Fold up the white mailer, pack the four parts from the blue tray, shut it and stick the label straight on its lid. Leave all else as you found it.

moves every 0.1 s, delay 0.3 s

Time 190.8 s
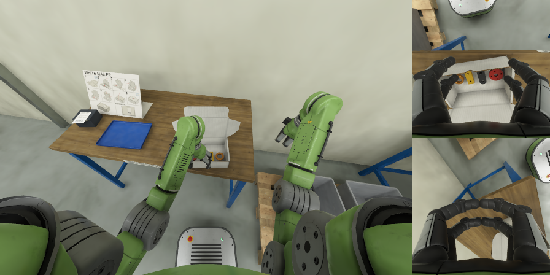C552 R589631350500597525439520423000t518492630i518504630m482507630r482493630e561608275 L484648330503600503403502524092t518556647i518448647m482448647r482553647e455614262 E500552

R457476502506485495500 L462491512503519501500t500492497i500511485m500510486r500488485e493496504
R452477507504486495500e487497504 L463491512503519501500t500491493i500504493m500504493r500496493e493497507
R450477510503488495500e487494508 L464491512503519501500t500492490i500504493m500502495r500496493e493498509
R450479511503488496500 L466493512503519501500t500493491i500502497m500501498e492497509
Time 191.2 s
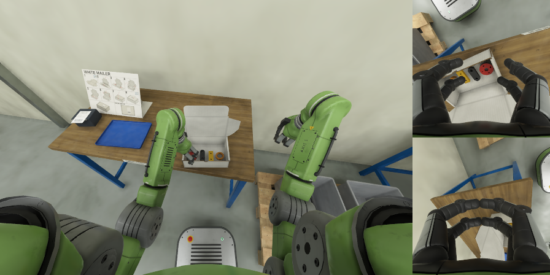C552 R576619347501593538461535415000t518492630i518504630m482506630r482493630e555609268 L468643336505600506415502553064t518545646i518465637m482466635r482536637e451611263 E500552

R450478511503488496500 L470493512503519501500r500498497e493496510
R451479511503489495500e485491512 L474493511503519501500t500497496e493496509
R450480512503489495500e483491517 L478494510503519501500t500497496e494498511
R450480515501490496500 L480494511503519501500t500497499i500502499m500502499r500498499
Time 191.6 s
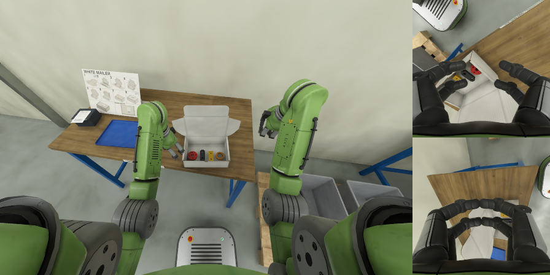C552 R556611352500591542479541411000t518492630i518504630m482506630r482493630e550607270 L454640341507599508432499574051t518535635i518469631m482468631r482532631e448610266 E500552

R452483520499491497500 L483495511503519501500t500497501i500506498m500507498r500494498
R453487525496493498500i500499499 L484496511504519501500t500499498i500499500m500499500r500501500
R456491530493495499500 L486496511504519501500m500498501
R458494534491497499500t500501499 L487496511504519501500
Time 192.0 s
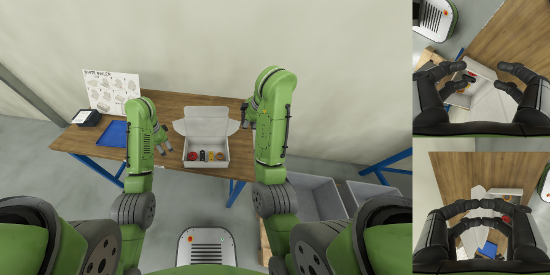C552 R539604358501590543493543410000t518492630i518504630m482506630r482493630e544603275 L447639345508599509452496587047t518532633i518470630m482469630r482531630e446609269 E500552

R460497538489498500500 L488496511504519501500
R462498539488499501500i500498499 L488496511504518501500
R465498538488500501500 L490496510503517501500
R468498536489501501500 L491496509503517502500
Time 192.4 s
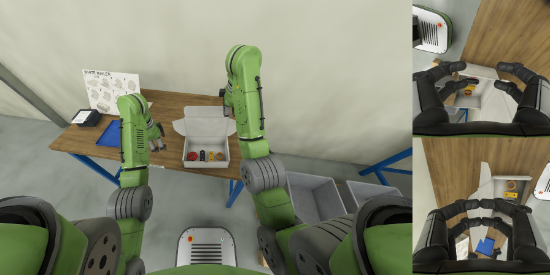C552 R520601370501595532500532405000t518492630i518505630m482506630r482493630e536591289 L441637350510599512477491597047t518531630i518469630m482469631r482532630e444607273 E500552

R478498524493501501500m500498499 L491496509504517502500
R491498510 L490496510504518501500
L490495509504518501500
L491495509505518502500
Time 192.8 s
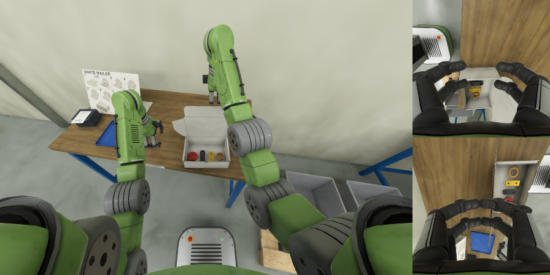C552 R506601385501599514500514401000t518491630i518505630m482506630r482493630e527576308 L437636355511599513502487599047t518532630i518468630m482469631r482532630e442605275 E500552

L491496510505518502500
L490496511505518502500
Ri500497499 L493497508503514502500
hold
